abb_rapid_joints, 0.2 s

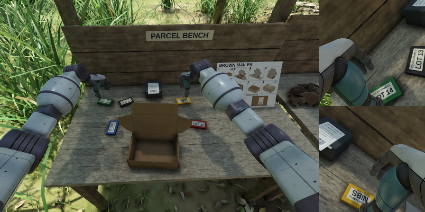R joints 57 21 -40 64 33 -62 15, 892 -163 117, -2 0 -100, 98 17 -2, 71, tips 22 12 153, 30 104 155, 6 104 154. L joints 55 28 -27 53 50 -58 -19, 892 374 97, -1 -1 -100, -95 31 0, 72, tips 21 -12 153, 30 -104 155, 6 -104 154. Torso joints 563. Base. Head 0 46. Camera 117 1 765, 70 0 -72, 0 -100 0
T_ROB_R: MoveAbsJ [56.9,20.6,-40.2,64.4,33.4,-61.6,15.1], vmax, fine, tool0;
T_ROB_R: g_MoveTo 71.3;
T_ROB_R: Set_thumb [21.8,12.4,153.3];
T_ROB_R: Set_index [29.6,104.3,154.7];
T_ROB_R: Set_middle [5.9,103.8,154.4];
T_ROB_L: MoveAbsJ [55.3,28.1,-26.8,52.9,50.1,-57.6,-18.9], vmax, fine, tool0;
T_ROB_L: g_MoveTo 71.6;
T_ROB_L: Set_thumb [21.4,-12.0,153.2];
T_ROB_L: Set_index [30.1,-103.7,154.7];
T_ROB_L: Set_middle [5.7,-104.4,154.4];
Set_torso [563.4];
Set_base [0.0,0.0,0.0];
Set_head [0.0,45.8];

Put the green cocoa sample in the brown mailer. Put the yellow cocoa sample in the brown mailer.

T_ROB_R: MoveAbsJ [56.0,20.2,-40.4,63.0,32.4,-59.2,14.9], vmax, fine, tool0;
T_ROB_R: Set_thumb [21.8,12.6,153.3];
T_ROB_R: Set_index [29.6,104.1,154.7];
T_ROB_R: Set_middle [5.9,103.4,154.3];
T_ROB_L: MoveAbsJ [55.0,28.3,-26.9,53.6,49.4,-57.2,-18.4], vmax, fine, tool0;
T_ROB_L: g_MoveTo 71.5;
T_ROB_L: Set_thumb [21.4,-12.0,153.3];
T_ROB_L: Set_index [30.1,-103.4,154.8];
T_ROB_L: Set_middle [5.8,-104.2,154.5];
Set_base [0.1,0.0,0.0];
Set_head [-0.1,45.8];
